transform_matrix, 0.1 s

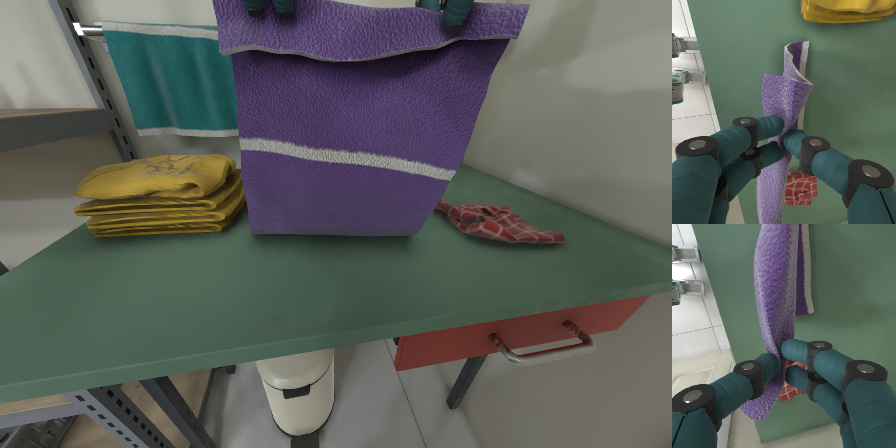R 445 -93 1121, 18 0 -98, 98 5 18, 2, tips 0 -12 145, 12 6 146, -12 7 147. L 444 53 1131, 18 -1 -98, 98 3 18, 0, tips 0 9 145, 12 -8 145, -12 -7 147. Base. Head 0 30. Camera 199 0 1061, 87 0 -50, 0 -100 0
right matrix: -0.052 0.983 0.178 0.445 0.999 0.052 0.001 -0.093 -0.008 0.178 -0.984 1.121; gripper: 0.002; thumb: 0.000 -0.012 0.145; index: 0.012 0.006 0.146; middle: -0.012 0.007 0.147
left matrix: -0.028 0.984 0.177 0.444 1.000 0.030 -0.008 0.053 -0.013 0.176 -0.984 1.131; gripper: 0.000; thumb: 0.000 0.009 0.145; index: 0.012 -0.008 0.145; middle: -0.012 -0.007 0.147
base: 0.000 0.000 0.000
head: -0.001 0.524

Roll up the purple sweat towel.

right matrix: -0.052 0.978 0.203 0.433 0.999 0.052 0.001 -0.094 -0.009 0.203 -0.979 1.144; gripper: 0.000; thumb: 0.000 -0.001 0.141; index: 0.012 -0.001 0.143; middle: -0.012 -0.001 0.143
left matrix: -0.028 0.980 0.198 0.431 0.999 0.031 -0.010 0.053 -0.015 0.198 -0.980 1.155; thumb: 0.000 -0.001 0.140; index: 0.012 -0.002 0.143; middle: -0.012 0.003 0.143
head: -0.003 0.523
